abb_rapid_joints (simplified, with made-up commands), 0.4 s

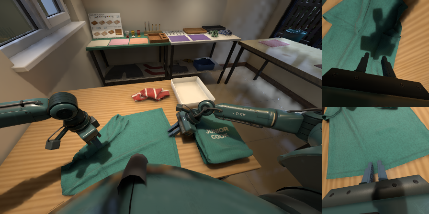R joints 53 55 -79 107 -82 47 -55, 398 -114 818, 0 68 -74, 100 0 0, 13. L joints 93 55 -109 122 84 -75 20, 373 208 876, 0 -1 -100, 74 67 -1, 36. Torso joints 383. Base. Head -10 46. Camera 108 -14 1312, 68 -12 -72, -17 -99 0
T_ROB_R: MoveAbsJ [52.6,55.5,-78.6,107.0,-81.6,46.8,-54.7], v10, fine, tool0;
T_ROB_R: g_MoveTo 13.5;
T_ROB_L: MoveAbsJ [93.4,54.5,-108.9,121.6,83.5,-74.7,19.8], v10, fine, tool0;
T_ROB_L: g_MoveTo 36.1;
Set_torso [382.9];
Set_base [0.0,0.0,0.0];
Set_head [-9.9,46.1];

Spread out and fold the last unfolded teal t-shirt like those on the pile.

T_ROB_R: MoveAbsJ [52.4,55.2,-79.0,106.4,-82.1,46.8,-54.6], v20, fine, tool0;
T_ROB_L: MoveAbsJ [92.9,49.8,-110.3,117.4,83.3,-73.0,16.0], v60, fine, tool0;
Set_base [-0.1,0.0,0.0];
